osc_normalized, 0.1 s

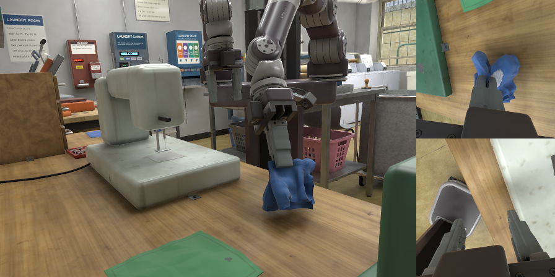R 367 -94 968, 7 6 -100, 61 -79 0, 60. L 646 63 874, 54 19 -82, -73 -38 -57, 2. Camera 1152 81 1029, -94 -28 -21, -27 96 -6

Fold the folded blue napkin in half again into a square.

[0.000, 0.000, 0.000, 0.000, 0.000, 0.000, -0.28, 0.006, -0.004, -0.005, 0.029, -0.054, -0.089, 0.99]
